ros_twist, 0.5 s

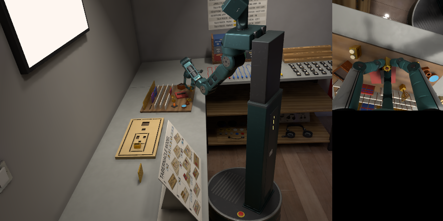R 545 -207 80, 0 0 -100, -29 96 0, 14, tips 0 -15 151, 13 8 152, -14 8 152. Base. Camera -633 1379 992, 60 -64 -48, -77 -63 -11

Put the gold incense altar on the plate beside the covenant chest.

twist: {linear: {x: -0.018, y: 0.184, z: 0.062}, angular: {x: 0.00, y: 0.03, z: 0.51}}
gripper: {position: 0.000}
thumb: {thumb_x: 0.000, thumb_y: 0.000, thumb_z: 0.000}
index: {index_x: 0.000, index_y: 0.000, index_z: 0.000}
middle: {middle_x: 0.000, middle_y: 0.000, middle_z: 0.000}
cmd_vel: {linear: {x: 0.000, y: 0.000}, angular: {z: 0.000}}
